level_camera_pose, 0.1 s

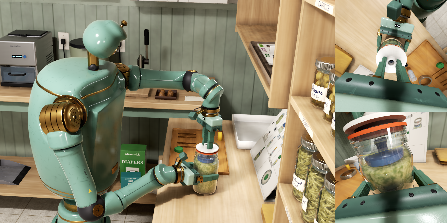R 179 822 1502, 89 10 43, 44 0 -90, 98. L 170 705 1497, -1 100 -1, -42 1 91, 26. Base. Camera 901, 1 36 93, 100 -3 0
R545705625589510543544500410098 L542676624499600499458501591026 B500500500

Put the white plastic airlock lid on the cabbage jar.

R545705626589510544544500410088 L542677624499600499458501591016
